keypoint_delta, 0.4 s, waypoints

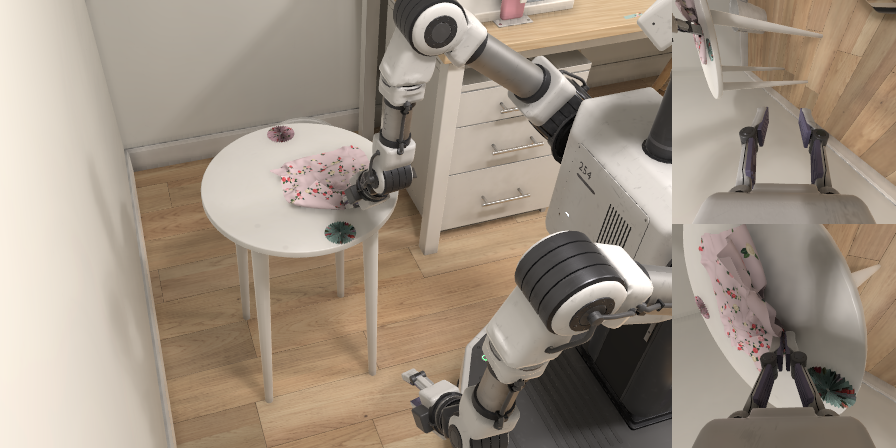R 35 1019 1126, -31 79 53, 39 61 -69, 1. L 139 1040 667, -30 62 72, 32 78 -54, 40. Camera 1662, 0 70 72, 100 0 0

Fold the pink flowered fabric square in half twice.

R499499500496493509505506495 L500500500
